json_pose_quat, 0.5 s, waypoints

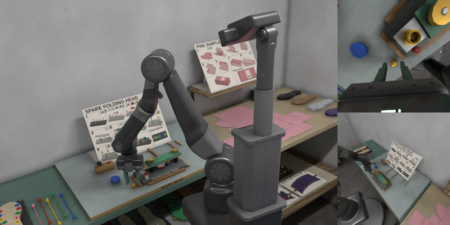R 346 281 857, 0 0 -100, -45 -90 0, 36. Base. Camera -876 551 1699, 86 -33 -39, -38 -92 -7
{"arm": {"position": [0.346, 0.281, 0.857], "rotation": [0.002, 0.973, -0.229, 0.002], "gripper": 0.036}, "base": [0.000, 0.000, 0.000]}

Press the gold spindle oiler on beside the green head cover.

{"arm": {"position": [0.345, 0.280, 0.843], "rotation": [0.001, 0.973, -0.229, 0.002]}}
